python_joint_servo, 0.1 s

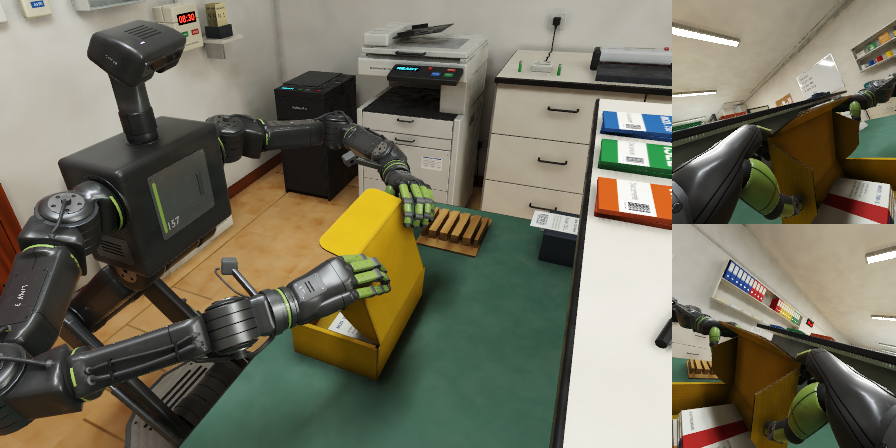R joints 71 57 -69 103 129 -19 -31, 542 -96 974, 25 71 -65, 56 44 70, 68, tips 14 5 124, 21 89 126, 4 87 126, -13 88 122, -28 89 109. L joints 72 59 -71 103 133 -18 -35, 543 107 973, 26 -71 -65, -56 44 -70, 66, tips 14 -6 124, 21 -88 125, 4 -87 125, -13 -88 122, -27 -87 109. Torso joints 291. Base. Camera 798 -637 1460, -40 75 -52, 89 44 -5
right.servo_j([1.237, 0.998, -1.205, 1.800, 2.246, -0.325, -0.537])
right.gripper.move(0.068)
right.move_thumb(0.014, 0.005, 0.124)
right.move_index(0.021, 0.089, 0.126)
right.move_middle(0.004, 0.087, 0.126)
right.move_ring(-0.013, 0.088, 0.122)
right.move_little(-0.028, 0.089, 0.109)
left.servo_j([1.255, 1.025, -1.234, 1.797, 2.326, -0.316, -0.612])
left.gripper.move(0.066)
left.move_thumb(0.014, -0.006, 0.124)
left.move_index(0.021, -0.088, 0.125)
left.move_middle(0.004, -0.087, 0.125)
left.move_ring(-0.013, -0.088, 0.122)
left.move_little(-0.027, -0.087, 0.109)
torso.move(0.291)
base.move(0.000, 0.000, 0.000)

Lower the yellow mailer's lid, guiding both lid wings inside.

right.servo_j([1.129, 0.968, -1.074, 1.787, 2.290, -0.432, -0.744])
right.gripper.move(0.076)
right.move_thumb(0.016, 0.000, 0.124)
right.move_index(0.022, 0.092, 0.126)
right.move_middle(0.004, 0.090, 0.126)
right.move_ring(-0.013, 0.091, 0.122)
right.move_little(-0.028, 0.092, 0.108)
left.servo_j([1.155, 1.003, -1.120, 1.787, 2.389, -0.413, -0.838])
left.gripper.move(0.077)
left.move_thumb(0.016, 0.001, 0.124)
left.move_index(0.021, -0.094, 0.125)
left.move_middle(0.004, -0.090, 0.125)
left.move_ring(-0.013, -0.091, 0.122)
left.move_little(-0.028, -0.093, 0.109)
torso.move(0.290)
